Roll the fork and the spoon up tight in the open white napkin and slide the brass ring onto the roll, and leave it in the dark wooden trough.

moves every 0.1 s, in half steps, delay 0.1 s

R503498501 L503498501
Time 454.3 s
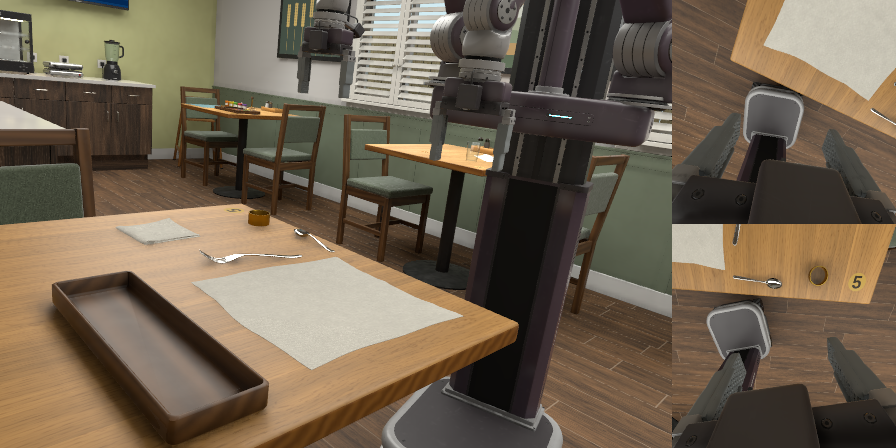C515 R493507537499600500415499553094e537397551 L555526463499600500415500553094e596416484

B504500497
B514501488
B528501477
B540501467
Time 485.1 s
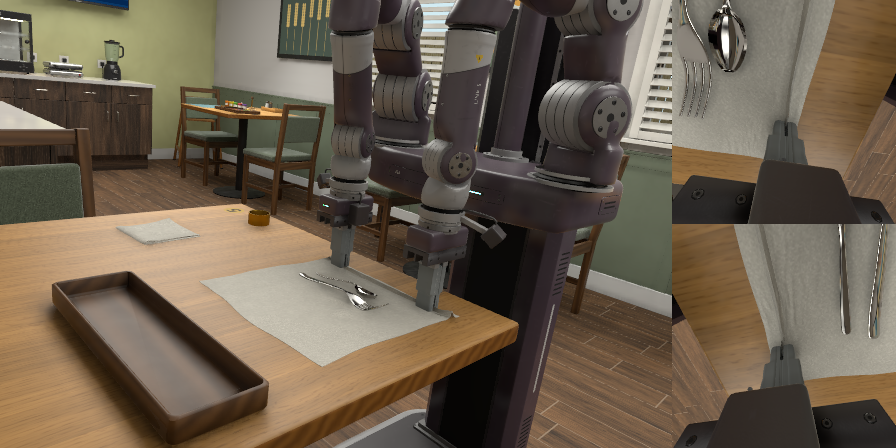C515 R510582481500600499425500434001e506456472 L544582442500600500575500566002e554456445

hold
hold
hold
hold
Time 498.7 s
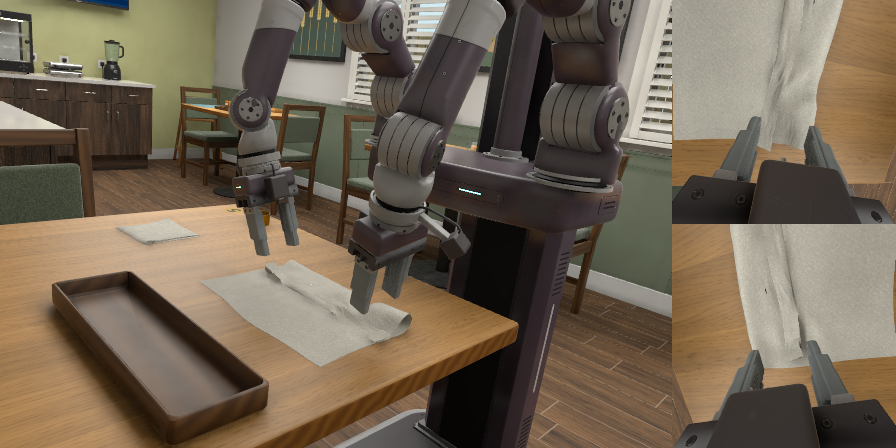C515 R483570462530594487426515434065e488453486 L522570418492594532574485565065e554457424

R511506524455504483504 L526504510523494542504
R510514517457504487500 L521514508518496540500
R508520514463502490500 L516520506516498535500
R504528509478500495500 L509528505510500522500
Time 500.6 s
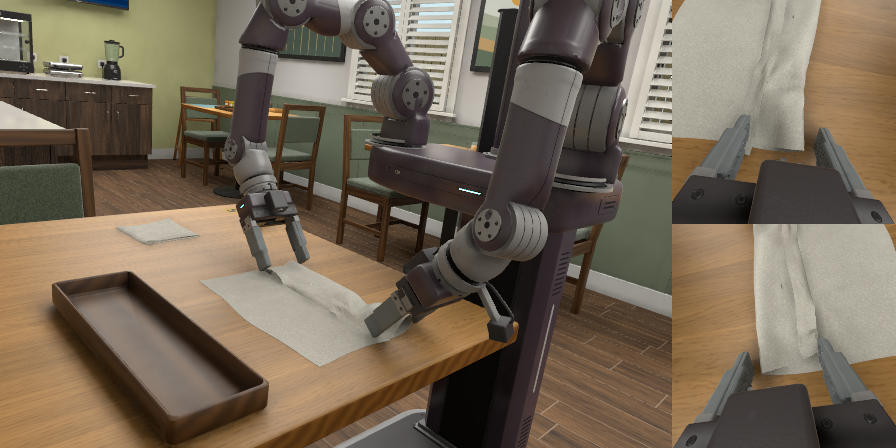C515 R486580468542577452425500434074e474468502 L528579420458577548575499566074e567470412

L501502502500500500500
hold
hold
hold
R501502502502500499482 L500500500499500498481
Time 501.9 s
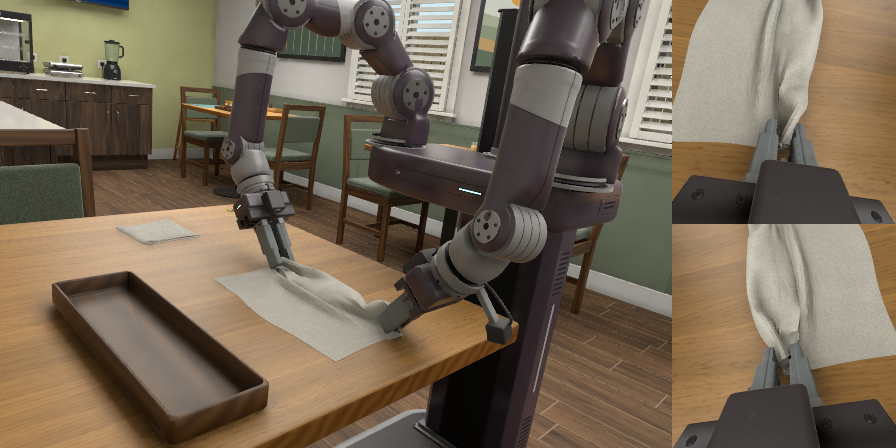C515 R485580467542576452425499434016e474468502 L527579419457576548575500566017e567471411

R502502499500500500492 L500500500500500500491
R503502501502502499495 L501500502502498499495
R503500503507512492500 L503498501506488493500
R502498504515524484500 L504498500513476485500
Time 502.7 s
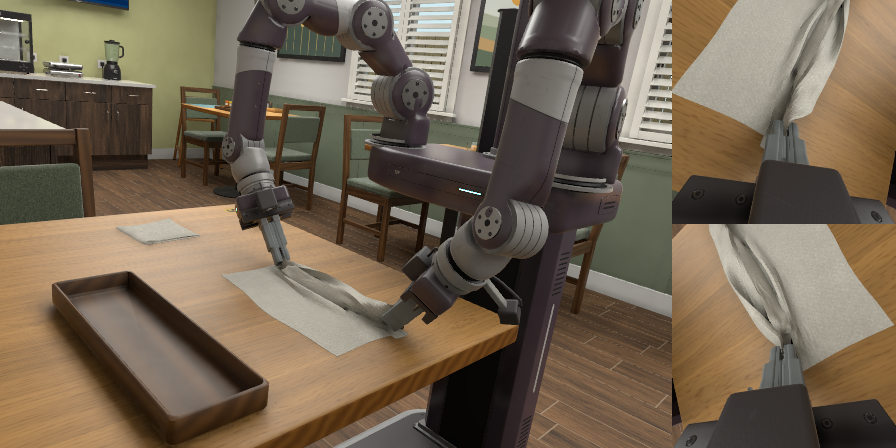C515 R485579468542577452410530468003e473467502 L528578419458577548543470585004e566469410

R503492503537564459500 L503494501536436458500
R504494498537564459500 L501496502536436458500
R503496497537564459500 L499496503535436460500
R501496497537564459500 L497496503535436460500
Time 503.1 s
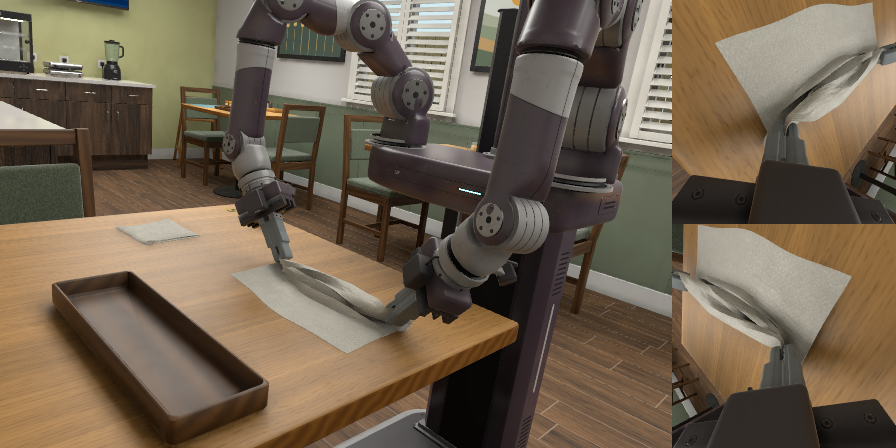C515 R485578468543577452419556517003e473466502 L528577420458577548493444583003e565467409

R500496496537566459500 L496496500535436460500
R499496494537566459500 L496496500537434459500
R499496494535564460500 L495496498536434458500
R499496494536564462500 L495496498534436458500
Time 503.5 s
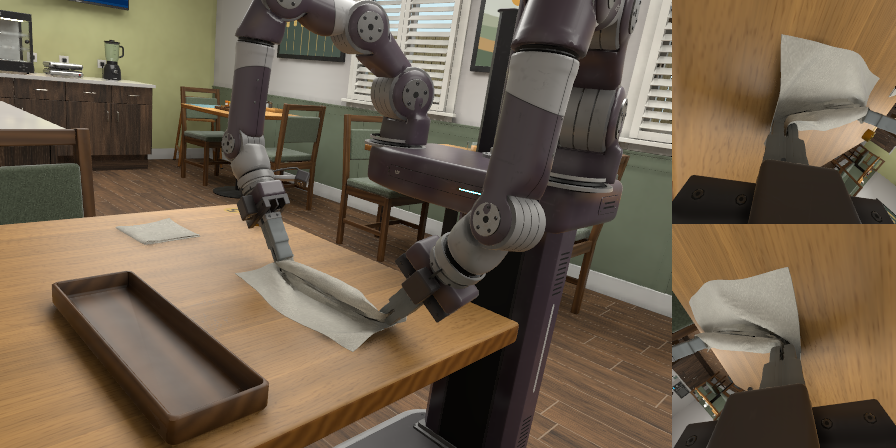C515 R485577467543577452467563570003e472465501 L527577420458577549434437542003e563466407

R495496494537566461500 L492496497535434460500
R495496494537566459500 L491496495535434460500
R493496494537566459500 L492496493534436458500
R490496493537564459500 L494496492534434458500
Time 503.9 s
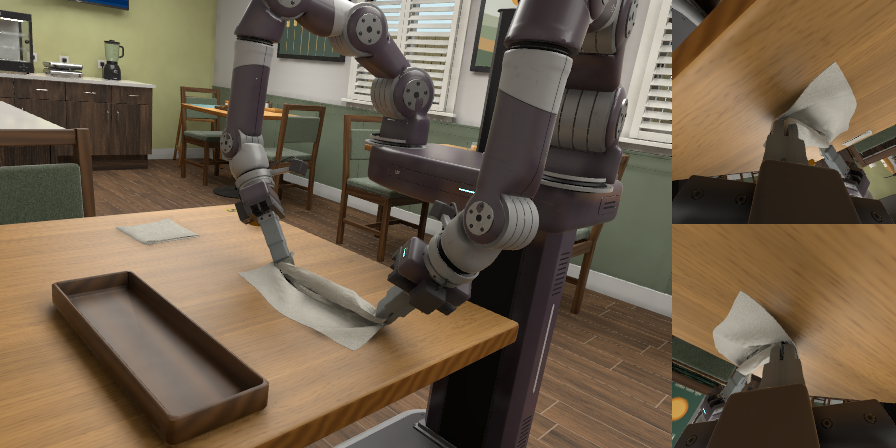C515 R484576465543576452525541588003e472465499 L524576419458576549410459487003e561466406

R490496493537564461500 L494498492534434458500
R490498493537566461500 L491498491536434458500
R489498494537566461500 L492498488534434458500
R487498495537564461500 L494498487534434458500
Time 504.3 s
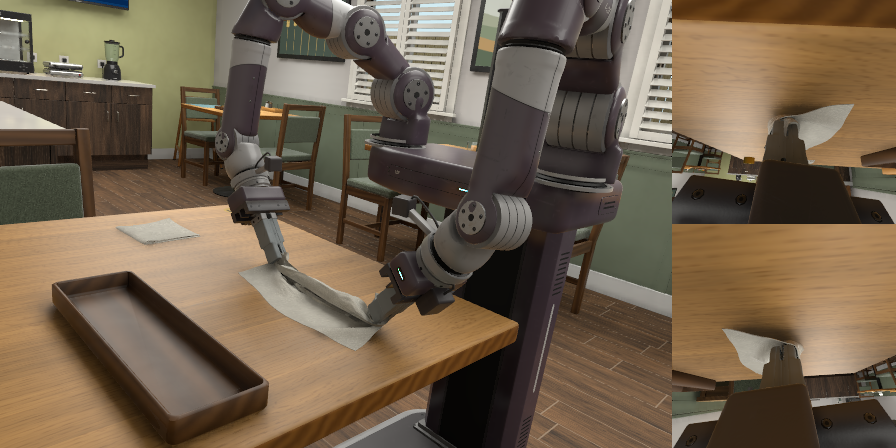C515 R483576463543576452568508573003e472465498 L522576418458576549419492442003e558466404

R487498495537564461500 L494498487534434458500
R487500495537564461500 L494500487533436457500
R488500497537566461500 L496500486533436457500
R486500498537566461500 L496500486534434458500
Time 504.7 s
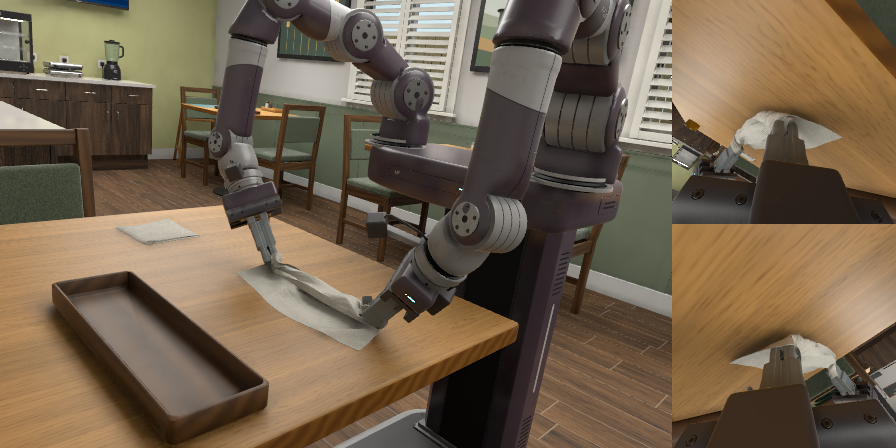C515 R480576461543576452590463522003e471466497 L520576416458576549467537414003e557466403

R487500499537564461500 L496500486534434458500
R488500499537564459500 L497500488534436458500
R490500498537566459500 L498500490534436458500
R491502500537566461500 L500502489534434458500
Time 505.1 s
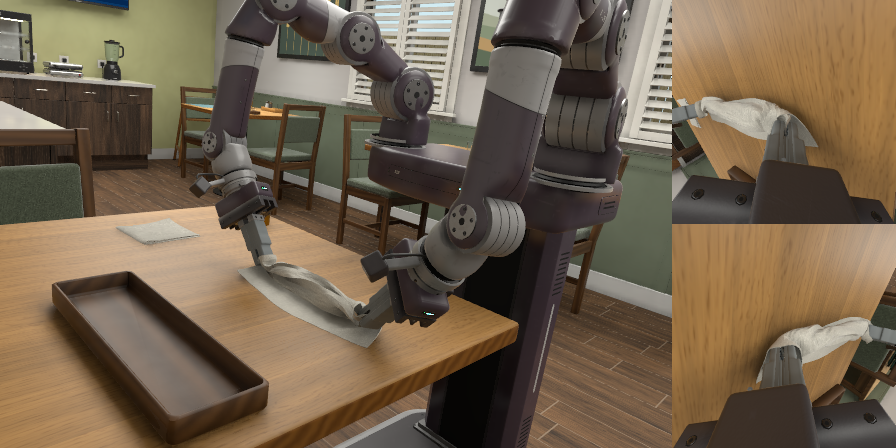C515 R477577460543576452571438466003e470466497 L519576413458576549525562425003e556467401

R492502501537564461500 L500502491534436458500
R494502501537564459500 L499500494534436458500
R494500501537564459500 L500500496534436458500
R495500502537564459500 L502502495536434458500
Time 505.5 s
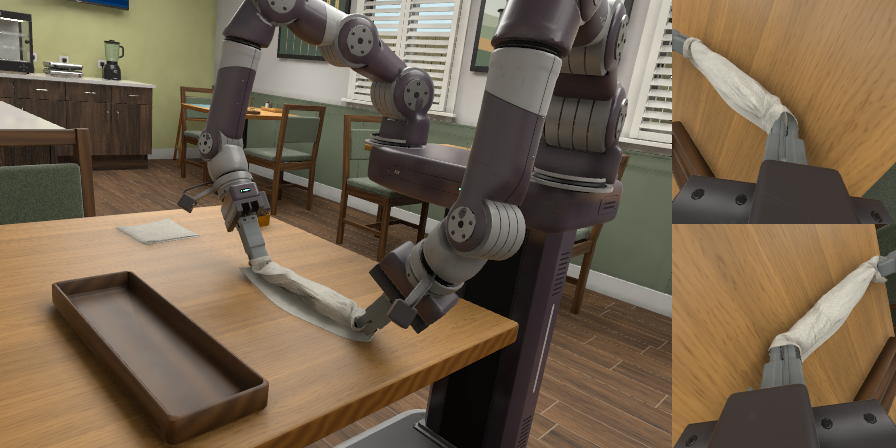C515 R476578460543576452522439424003e470467497 L518577411458577548573560468003e556467400

R497500503536564462500 L503502497535436460500
R499500503534560463500 L503500497531440462500
R499500503526546471500 L504500498525452469500
R499500503518530481500 L503500501517468479500
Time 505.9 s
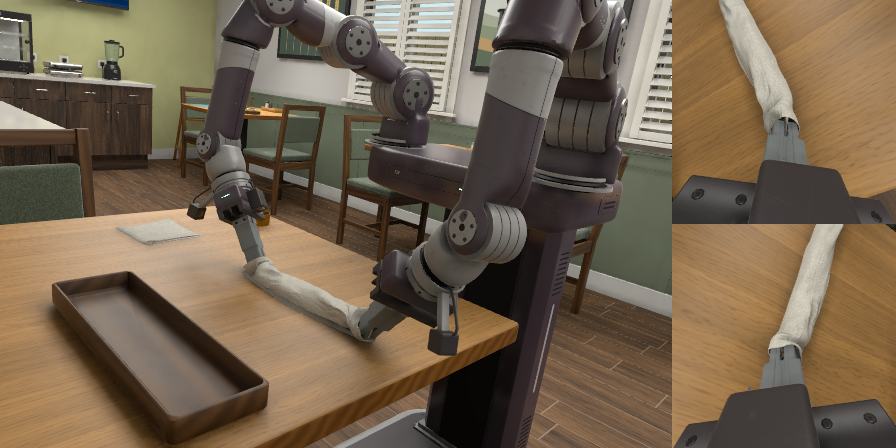C515 R475578460543576452469462413003e469468498 L518578410458577548591537520002e556468399

R499498503511516491500 L502498499508484490500
hold
hold
hold
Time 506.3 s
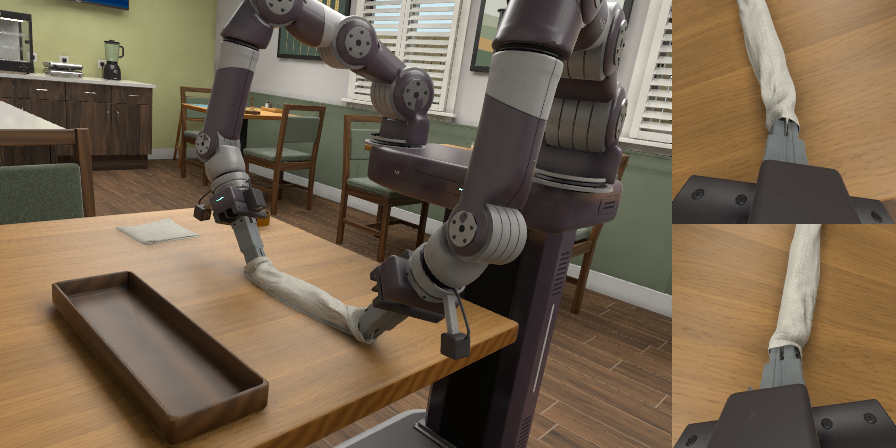C515 R475578460543577452457471415003e469468498 L519578410458577549590529532002e556468399

R502500499498500501510 L501500502498500501510
R502500499498500501509 L501500502498500501509
R498494505501498502500 L505494498
R492490512 L511490491500502500500
R485486520497496503500 L517486484499504503500
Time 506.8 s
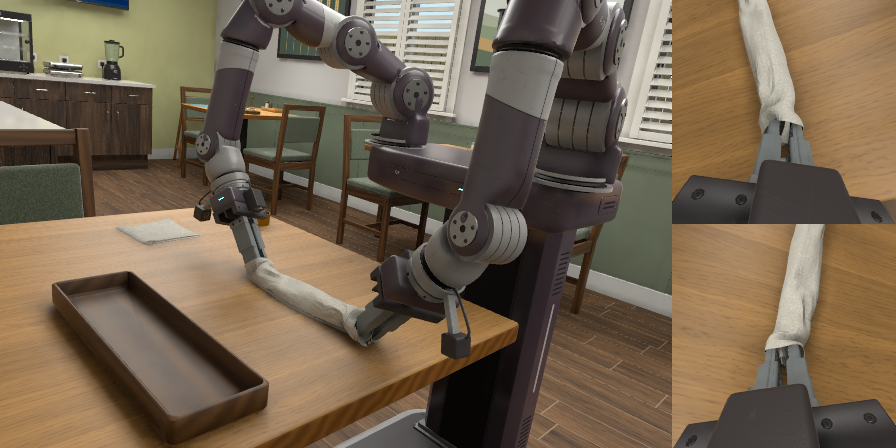C515 R474578460543577452457471415012e469468498 L519578410458577548590530532011e556468399

R480482524493490508500 L521482478494512507500
R487482519482468519500 L516482482483532521500
R492486510471446533503 L511486491470554536503
R497486503462432543500 L505488498462568543500
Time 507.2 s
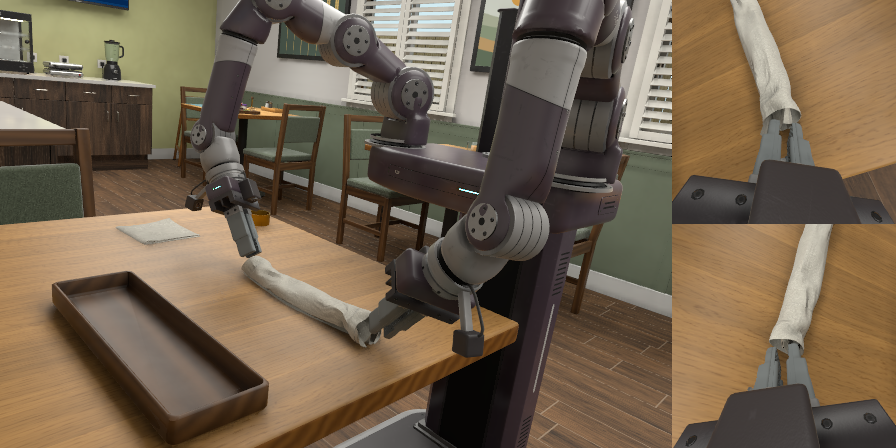C515 R471575465543577452470462413012e468466502 L522574406458577549591538519011e560465397

R501486502456422548500 L502486499458576548500
R503486501454420549500 L501486502455580551500
R503486501455420551500 L501486502456582553500
R501490502455420551500 L500488500456582553500
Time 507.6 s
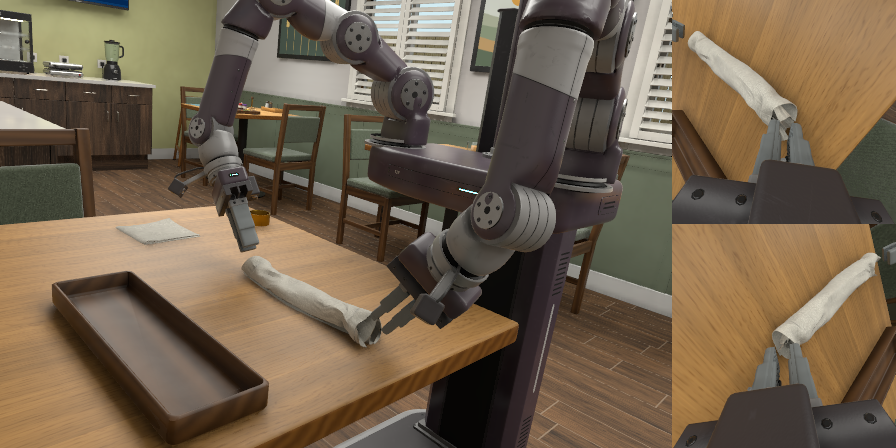C515 R470572465543577452527439426015e469464503 L523572405458577548570561464011e561463399

R501492502455418551500 L502492499456580553500
R502496499455418551500 L503496501455580551500
R502498499454420549500 L501498502457580550500
R501498502454420549500 L501498502458582552500
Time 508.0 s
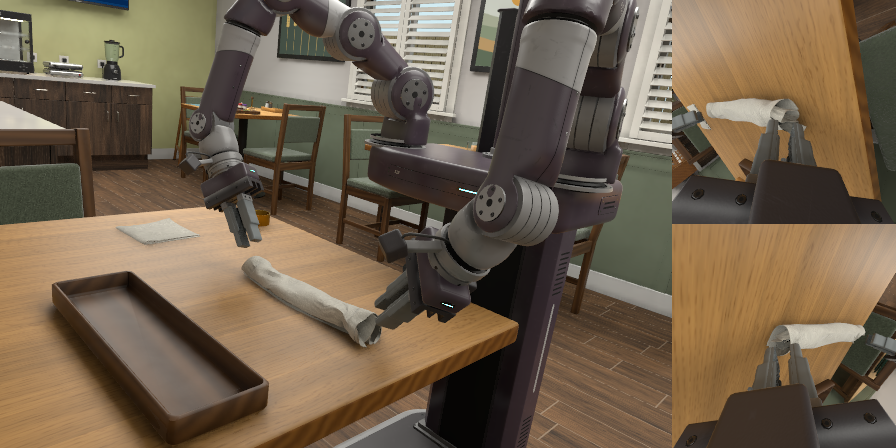C515 R470571465542577453585448492015e470462503 L523570405458577548497552414014e562462400

R501498502453418552500 L501498502456582553500
R503498501455418551500 L503498501455580551500
R503498501455420551500 L502498499455580551500e497502499
R501498502454420549500 L501500502457580550500
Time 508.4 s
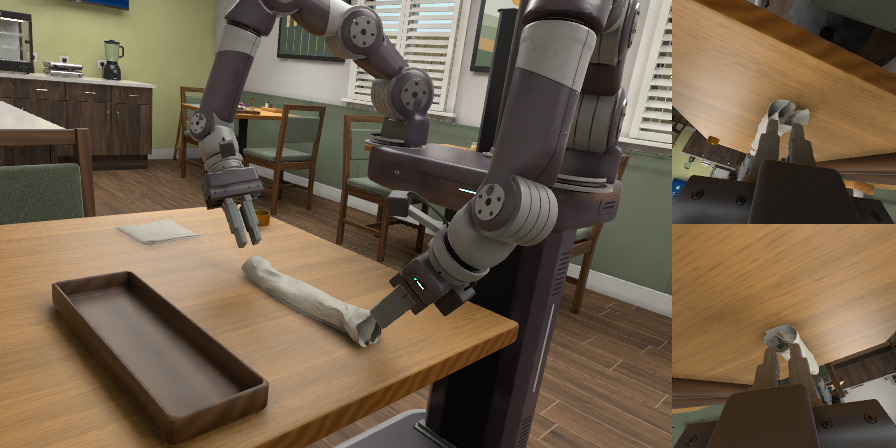C515 R470570465543577452581491558015e471462503 L523570405458577548432508427014e563463401

R500500500454420549500 L501500502458582552500
R502500499455420551500 L501498502456582553500
R504498498455420551500 L501498502455580551500
R505496498455418551500 L498498505455580551500
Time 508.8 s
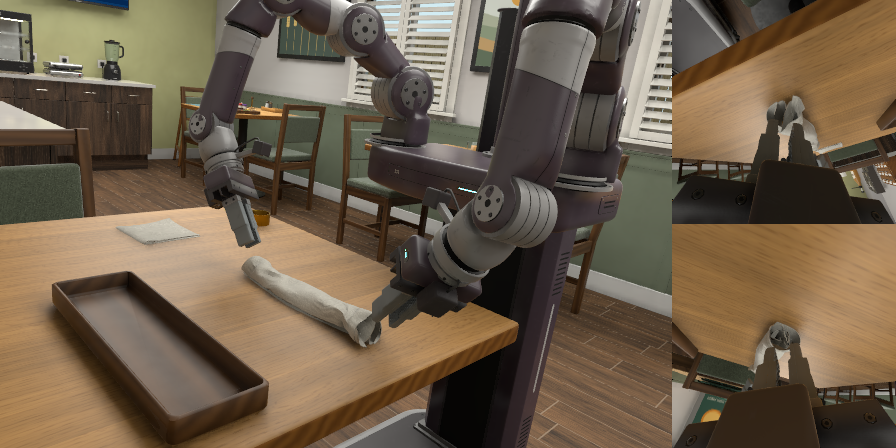C515 R470571465543577452527540588015e471463503 L523570405458577548410460485014e563463401

R506498495455418551508 L494498507457580550508
R507498492455420551500 L493498510457580550500
R511498491454420549527 L491500513456582553520
R512498488455420551500 L489498514456582553500
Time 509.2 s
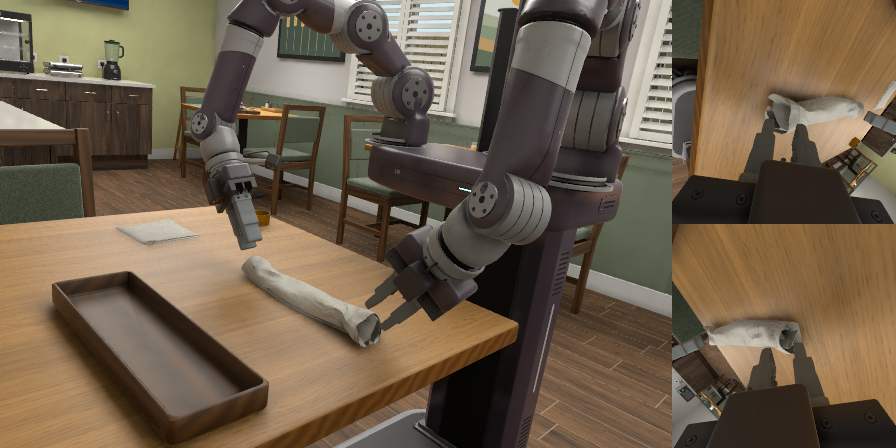C515 R471570463543577452455564563023e472463502 L522570407458577548443436552022e563463403

R514500487455420551520 L489498514455580551520e491498509
R514498487455418551500 L489498514455580551500
R512498488455418551509 L491498515456580553509
R511498491454420549500 L492498512458580552500
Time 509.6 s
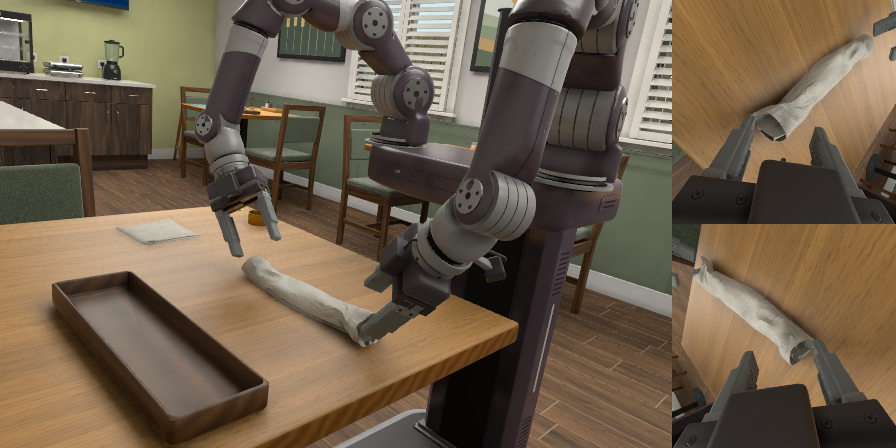C515 R474570460543577452412548498063e475463500 L519570410458577548513452587063e561464405

R508498494456424548500 L495498509458576548500
R505498496466442537500 L498498505466558537500
R504498498478462525500 L499498503478538525500
R502498499490482511500 L501500502491520513500
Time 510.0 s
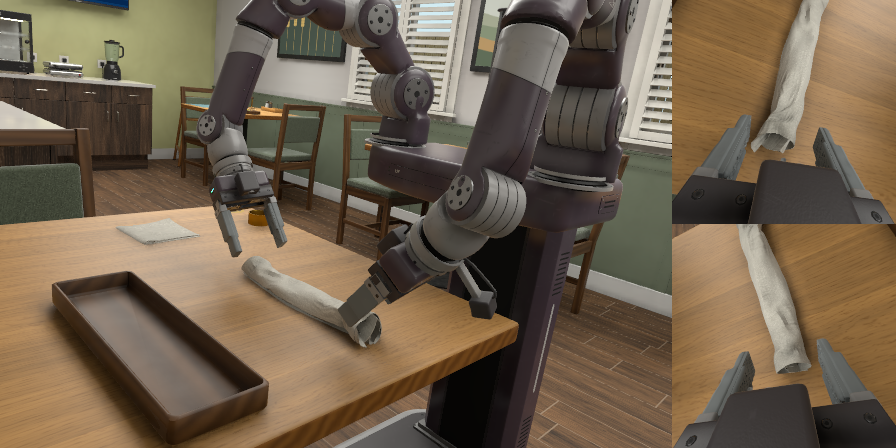C515 R475570458543577452420508441072e477463500 L517570411458577548569492572072e561464408

R500498500497496503500 L501498502497506503500
hold
R503498501500500500500
hold
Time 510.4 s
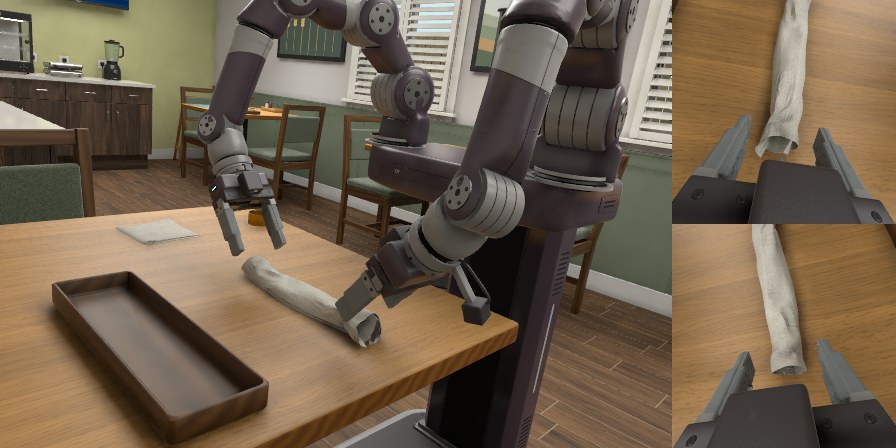C515 R476570458543577452425500434072e477463500 L517570412458577548575500566072e561464408

hold
R499508503 L502506495
R497518503 L502516490
R496530502 L502526490
R498536501 L504534494
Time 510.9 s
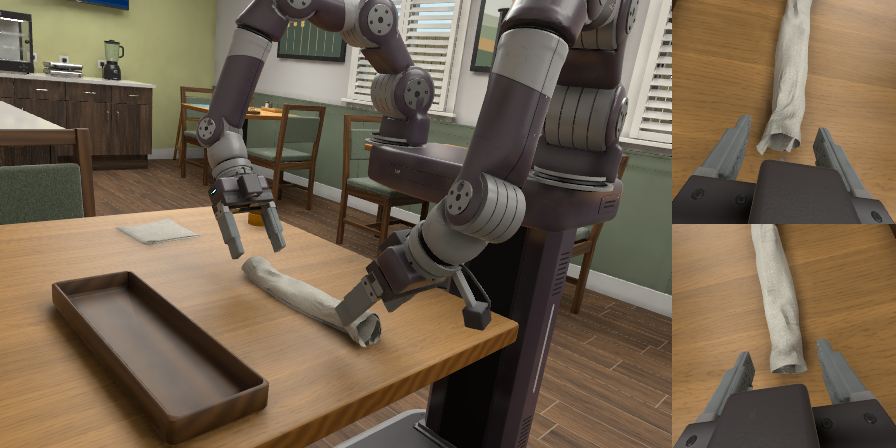C515 R475572458543577452425500434072e476465499 L517571411458577548575499566072e561466407

R498530501 L504530498
R501518502 L503518501
R503510501 L501510502
R503504501 L501506502
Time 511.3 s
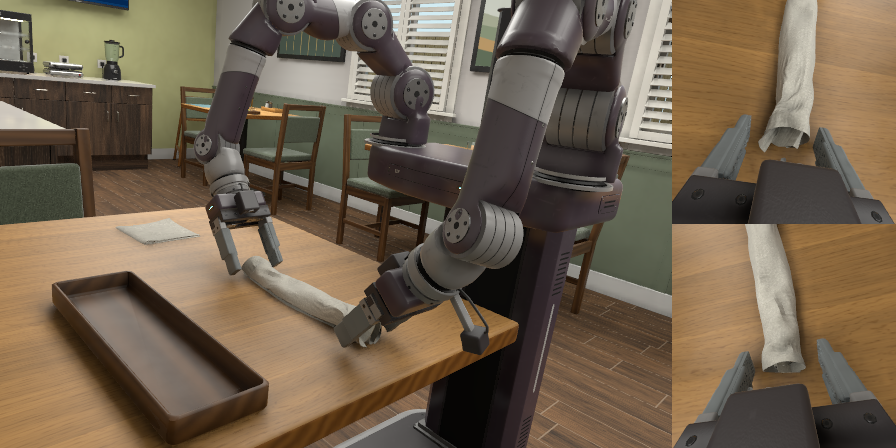C515 R475579458543577452425501434072e474471499 L517578409458577548575499566072e560472405

R501502502
R501502502 L503500501
hold
L500500500
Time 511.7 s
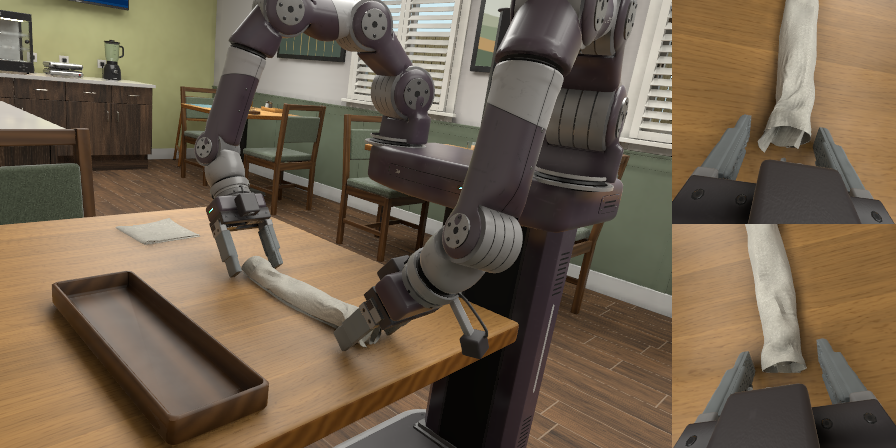C515 R475580458543577452425500434072e473472498 L517579409458577548575499566072e560473405

R501502502502500499482 L500500500500500500482
hold
hold
hold
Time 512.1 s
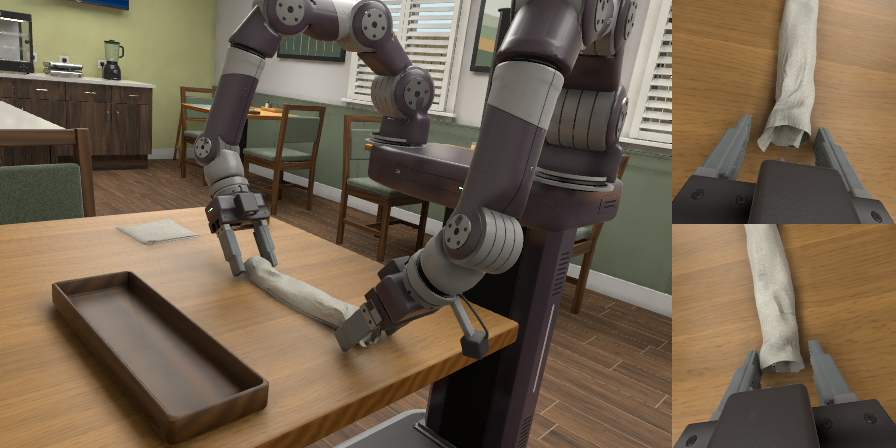C515 R474580458543577452425500434055e473472498 L518579409458577548575499566072e560473404

hold
hold
L501498502
hold
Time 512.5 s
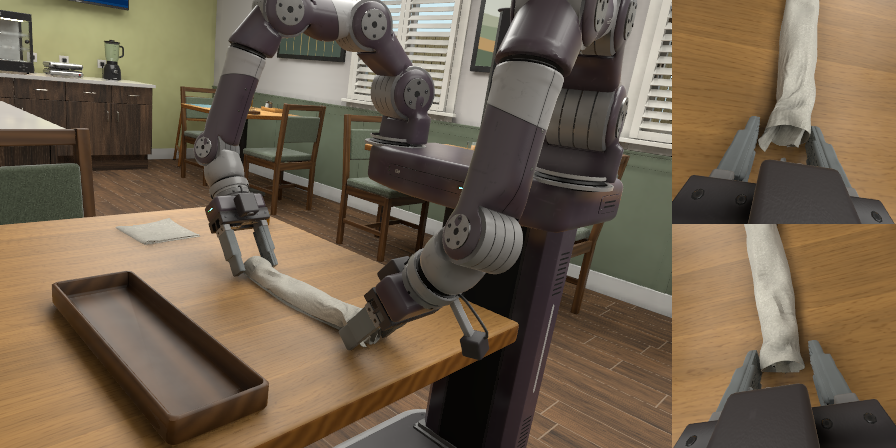C515 R474580458542577452425500434054e473472498 L518579409458577548575499566054e560473404

hold
R503502503502500499481 L501498502500500500482
hold
hold
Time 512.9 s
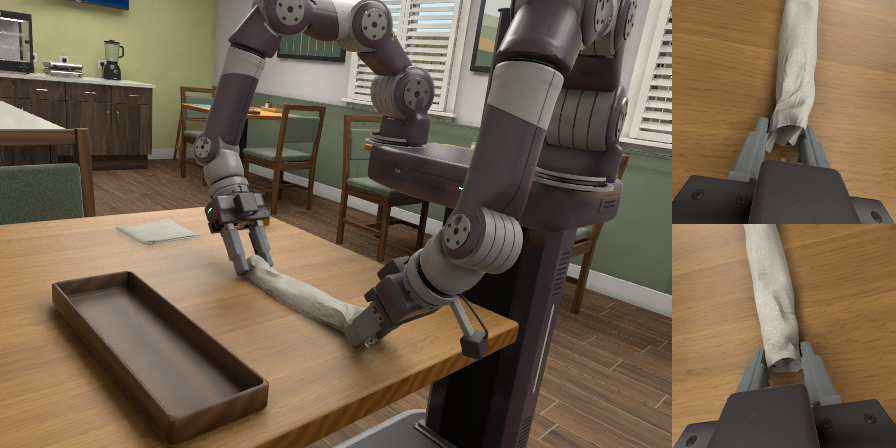C515 R474580458542577452425500434036e473472498 L517579409458577548575499566036e560473404

hold
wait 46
R505502502501500497490 L501498502500500500490
R505500502501500497490 L501498502500500500490
R506500504502500499490 L501498502500500500491
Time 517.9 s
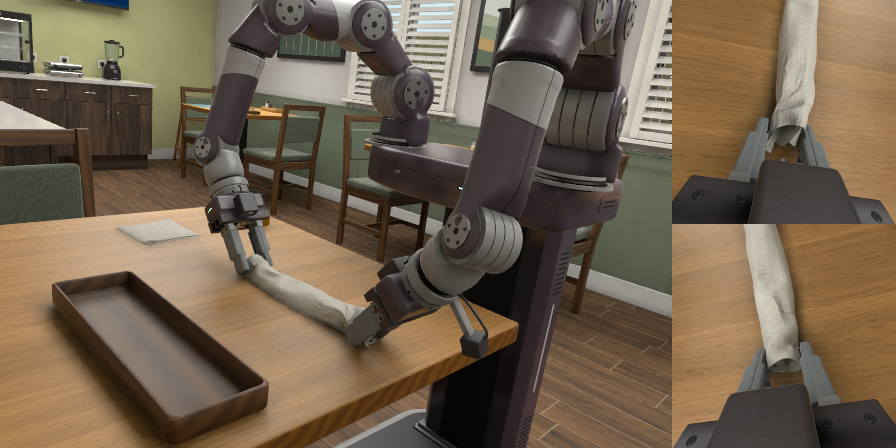C515 R474580458542577452425500434036e473472498 L518579409458577548575499566035e560473405

R505500502500500500490
hold
hold
R503500501502500499492 L502498499498500501492
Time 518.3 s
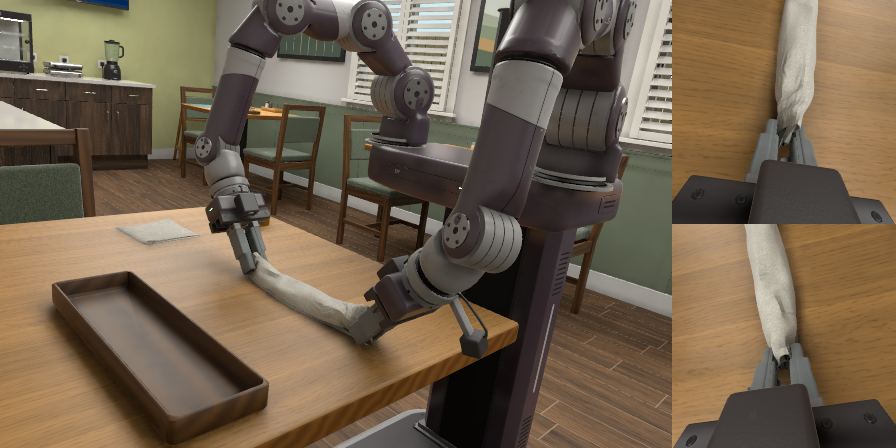C515 R474580458542577452425500434017e473472499 L517579410458577549575499566017e560473405

R503500501500500500492 L502498499498500501492
R503500501500500500495 L501500502500500500495
L501500502
hold
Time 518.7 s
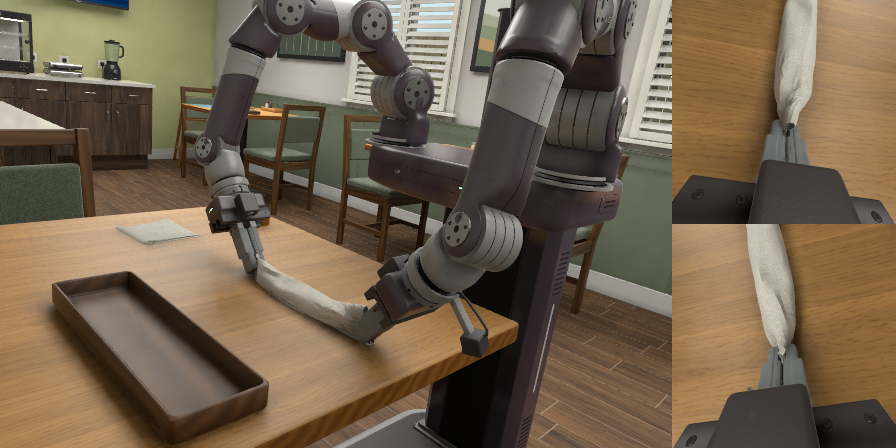C515 R474580459542577452425500434006e473472499 L517579409458577548575500566005e560472405

hold
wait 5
R501498502506512493500 L503500501506488493500
R502496504515526484500 L504498500514474483500
R501492506525542473500 L506496499524458471500
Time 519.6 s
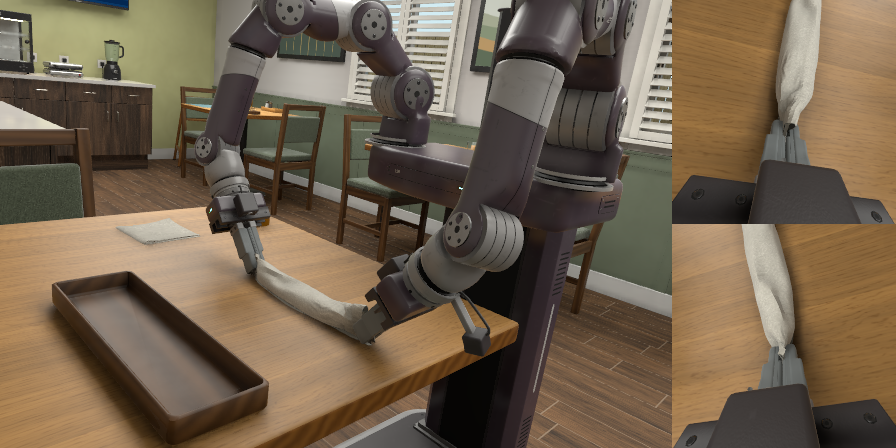C515 R475580459543577452421506439005e473472499 L518579409457577548570495571005e560472405

R499490507532556464500 L509492500532442464500
R500490504537564459500 L506492499534436458500
R501490502537566459500 L502492499536434458500
R500492500538568459500 L500494500538432457500
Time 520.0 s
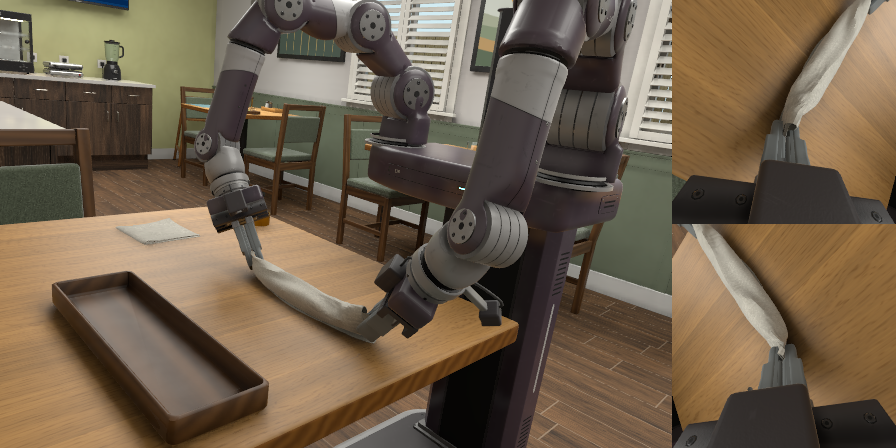C515 R475578460543577452410540483005e473470499 L519578409458577548528460587005e560470404

R497494497538568459500 L497496499536432458500
R498496495538566459500 L495496498536434458500
R497496493537566459500 L495496498536434458500
R494494492537568459500 L494496496536432458500
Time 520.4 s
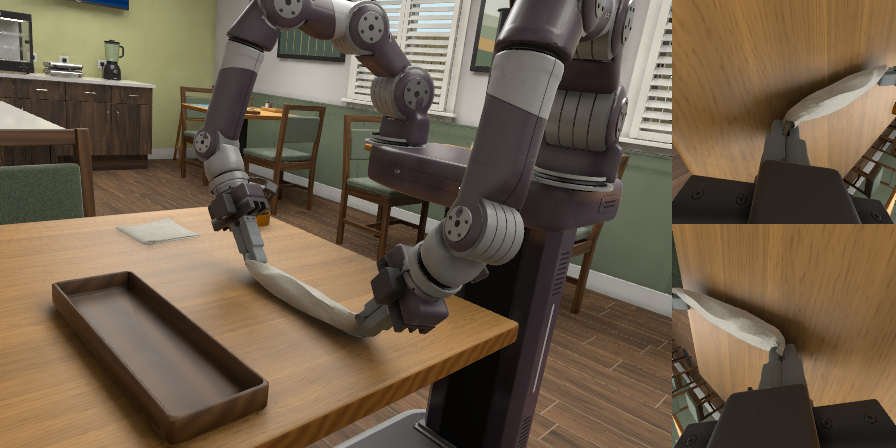C515 R475577458543577453434563541005e472469498 L517577409458577549468437571005e558470403

R493494494538568459500 L493494494536432458500
R493496494538568459500 L493494494536432458500
R492496493539568460500 L495494494535432456500
R491496495539568460500 L495496494535432456500
